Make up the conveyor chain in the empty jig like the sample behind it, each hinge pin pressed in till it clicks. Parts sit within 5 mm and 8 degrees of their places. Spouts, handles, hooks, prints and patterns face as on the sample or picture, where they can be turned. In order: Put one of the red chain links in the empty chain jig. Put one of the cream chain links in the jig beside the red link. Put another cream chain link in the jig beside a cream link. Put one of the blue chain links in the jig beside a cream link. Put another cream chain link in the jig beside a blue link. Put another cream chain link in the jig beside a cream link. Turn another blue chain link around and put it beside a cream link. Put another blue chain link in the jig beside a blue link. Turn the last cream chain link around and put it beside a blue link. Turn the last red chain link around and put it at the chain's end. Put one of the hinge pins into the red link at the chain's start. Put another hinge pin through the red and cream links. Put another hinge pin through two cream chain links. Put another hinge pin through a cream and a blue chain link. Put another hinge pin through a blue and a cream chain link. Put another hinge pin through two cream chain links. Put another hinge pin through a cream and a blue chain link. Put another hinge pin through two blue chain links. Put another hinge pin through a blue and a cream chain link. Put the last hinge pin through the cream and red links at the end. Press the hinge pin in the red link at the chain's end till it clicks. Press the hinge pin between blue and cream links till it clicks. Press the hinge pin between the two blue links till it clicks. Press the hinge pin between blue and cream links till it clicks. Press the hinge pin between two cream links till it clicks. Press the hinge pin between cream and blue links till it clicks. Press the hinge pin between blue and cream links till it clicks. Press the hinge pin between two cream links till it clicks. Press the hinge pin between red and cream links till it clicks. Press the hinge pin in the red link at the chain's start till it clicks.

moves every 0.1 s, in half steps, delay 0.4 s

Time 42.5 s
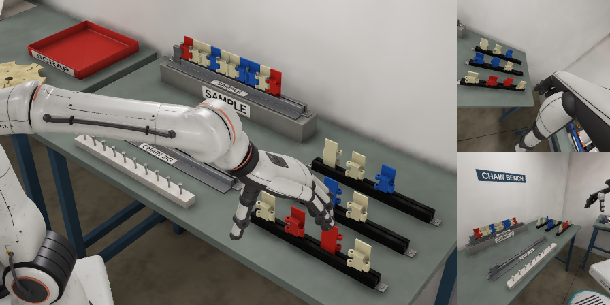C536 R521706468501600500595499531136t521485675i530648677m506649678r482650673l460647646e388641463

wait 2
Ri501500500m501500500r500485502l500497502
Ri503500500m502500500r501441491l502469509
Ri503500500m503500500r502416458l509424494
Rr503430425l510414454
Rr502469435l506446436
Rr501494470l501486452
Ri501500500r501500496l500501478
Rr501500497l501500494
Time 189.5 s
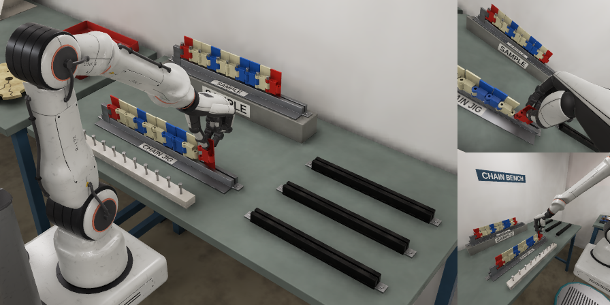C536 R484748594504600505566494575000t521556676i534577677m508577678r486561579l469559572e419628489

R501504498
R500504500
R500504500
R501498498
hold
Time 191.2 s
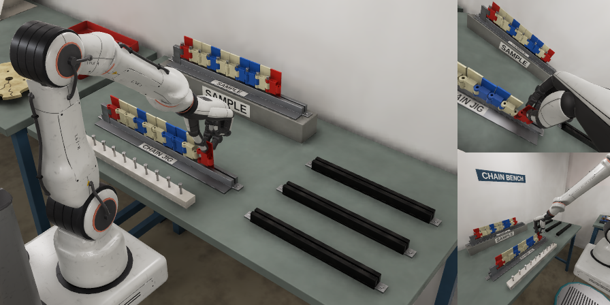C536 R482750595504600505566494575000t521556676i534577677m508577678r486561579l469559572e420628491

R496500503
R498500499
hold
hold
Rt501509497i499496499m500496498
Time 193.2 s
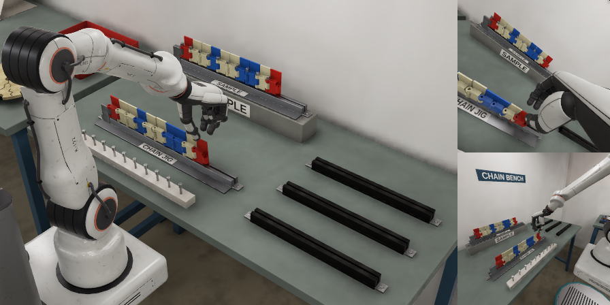C536 R479741597504600505566494575021t521546677i534587677m509588678r486557588l469556582e418628486

Rt500476504i498527505m499480479
Rt500460502i496545502m499472453r500501501
Rt500450497i493547496m499484443
Rt501462495i493532494m501496456
Ri492516496m501501477l500499501
Rm501499490
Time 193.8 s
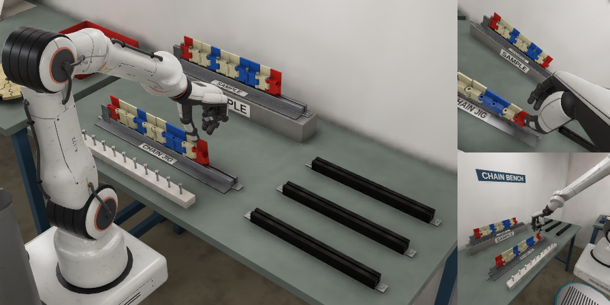C536 R479741597504600505566494575032t521536679i533599681m509580671r486556593l470556584e418628486

hold
R500498500t500502501i499497501
R496496507500498500500t499508501i499493501
R489494517500492500500t500511501i500488501
R479492534500486500500t500513501i500489501
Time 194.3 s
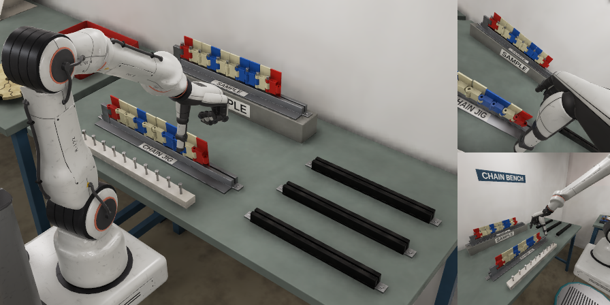C536 R479741597504600505566494575100t522485675i522649676m508562608r486557593l470555585e418628486

R468492551498478499500i500489500
R457496568498470499500i500488500
R448496576498466499500i500489500
R444498579498464499500t500502498i500488500
R440498574500464500500t500508499i500488500
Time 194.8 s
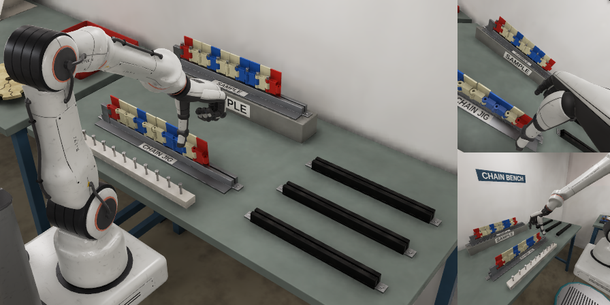C536 R477740601504600505562494578083t521494676i522636678m509562606r486557593l469555585e419628488

R438500569500464500500t500510500i500488500
R435498562500462500500t500511500i500488500
R432498554500462500500t500511500i500488500
R427498547502464501500t500510500i500488500
R424498536502464501500t500511500i500494500
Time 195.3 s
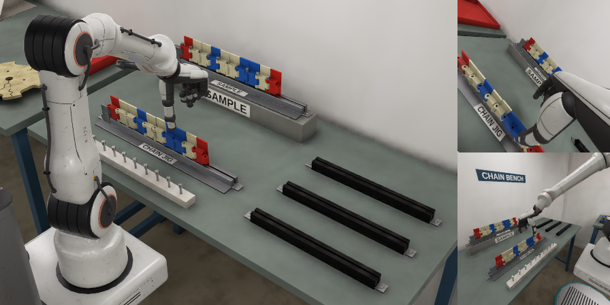C536 R463740621505600503535496594064t522504677i522617678m509562606r486557593l469555585e424628500

R423498529500464500500t500511500i500495500
R419498520500464500500t500511500i500496500
R416498512500462500500t500511500
R413502501502462501500t500501499i500497499
R410508495502464501500t500504499i500493499m500500497r499500498l501501498
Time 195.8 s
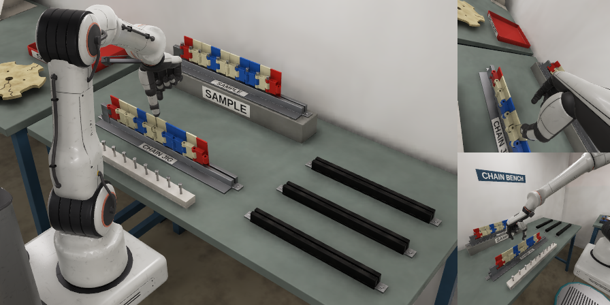C536 R444740636506600503501497600039t522520677i522600678m509561606r486557593l469555585e426630511

R407520486500464500500t499504500i499499500m500501500r500500501l501500500
R405528483500464500500t500504500m500500501r500500501
R406536477500464500500t499503500i499503500
R408540473500464500500t500501500i500498500m500500499r500500499l500500499
R420540475500470500500t500501500i500501500m500501500r499500500l500501500
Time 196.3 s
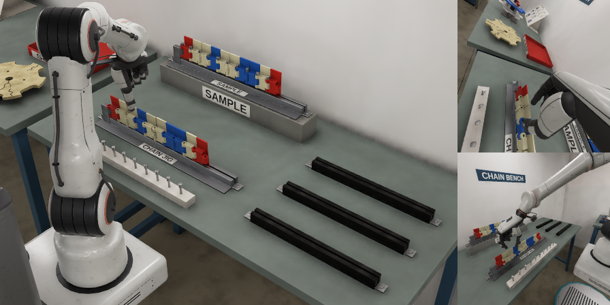C536 R422741639507600504467499594025t522531676i522594678m509561605r486557593l470555585e424630515

R434536478499476502500i500501500
R457526483501484503500m500500501r500500501
R477518488501492503500
R492508493l500499500
hold
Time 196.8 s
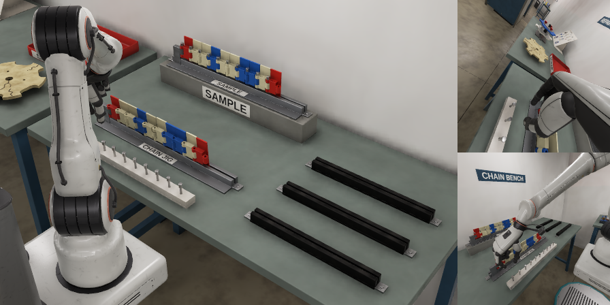C536 R397751634509599506439500579021t521536676i522595678m509562605r486557593l470555584e420632519

hold
hold
hold
hold
hold
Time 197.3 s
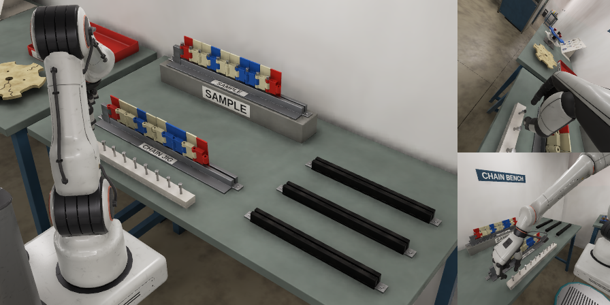C536 R391755632508599507433500574021t521537676i522596678m509562606r486557594l469555585e419632521

R498502492500498500500t500504500i500496500
R496508486
R496516486t500504500i500495500
R499522488t500503500i500495500
R500522491t500503500i500495500
R500514496t500503500i500495500
R501506498t500503500i500495500
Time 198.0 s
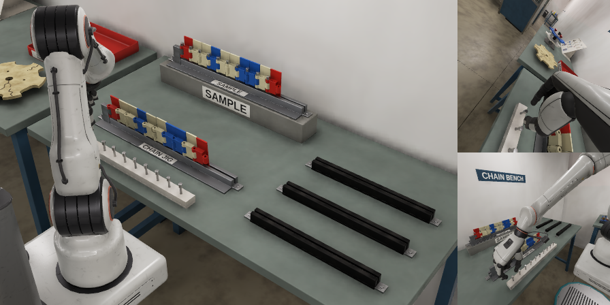C536 R390756631507599507432500573017t521539676i522593678m509562605r486557594l469555585e419632521

Rt500503500i500495500
R501498498t500503500i501495500
Rt500503500i501495500
Rt500504500i501495500
Ri500495500
